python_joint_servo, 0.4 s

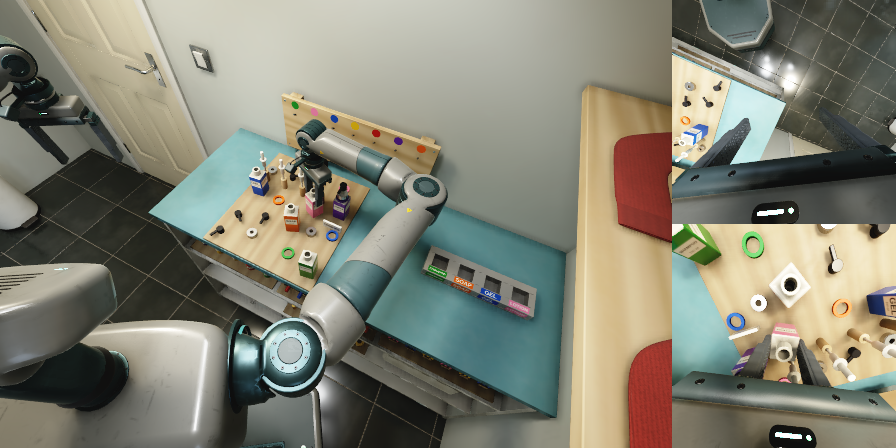R joints 91 49 -91 98 -90 90 -72, 626 -305 100, 0 0 -100, 86 52 0, 45. L joints 118 42 -102 87 -70 98 -136, 640 289 307, 0 0 -100, 0 100 0, 128. Torso joints 704. Base. Camera -26 -279 894, 56 -9 -82, -11 -99 4
right.servo_j([1.583, 0.850, -1.582, 1.713, -1.565, 1.564, -1.251])
right.gripper.move(0.045)
left.servo_j([2.053, 0.726, -1.781, 1.515, -1.222, 1.705, -2.366])
left.gripper.move(0.128)
torso.move(0.704)
base.move(0.000, 0.000, 0.000)

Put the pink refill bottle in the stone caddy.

right.servo_j([1.749, 0.842, -1.526, 1.678, -1.434, 1.731, -1.264])
right.gripper.move(0.039)
